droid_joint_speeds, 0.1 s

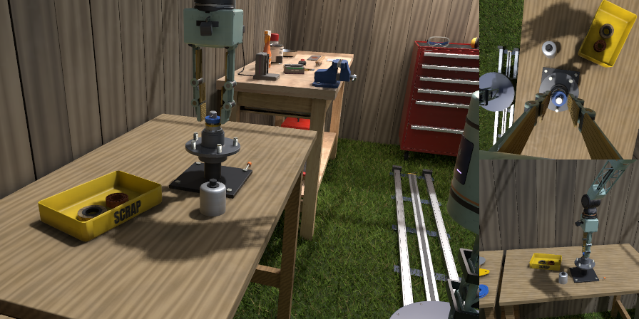R joints -19 41 102 0 37 111, 769 257 185, 0 0 -100, 100 -2 0, 48. Torso joints 229. Base. Camera 423 1234 460, 25 -90 -36, -96 -28 3

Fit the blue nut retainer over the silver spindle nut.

[0.00, 0.00, 0.00, 0.00, 0.00, 0.00, 0.71, 0.000, 0.000, 0.000, 0.00]
